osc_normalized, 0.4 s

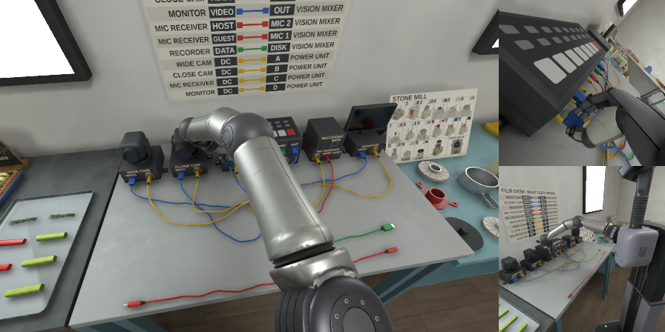R 536 -450 93, 11 -11 -99, -63 -77 1, 16, tips 13 25 104, 20 53 105, 6 53 104, -9 36 47. Base. Head -49 45. Camera 105 -64 640, 46 -53 -71, -75 -66 0

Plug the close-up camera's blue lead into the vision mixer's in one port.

[0.036, -0.032, 0.000, 0.000, 0.000, 0.000, 0.98, 0.000, 0.000, 0.000, 0.000, 0.000, 0.000, 0.000, 0.000, 0.000, 0.000, 0.000, 0.000, 0.000, 0.000, 0.000, 0.000, 0.000]
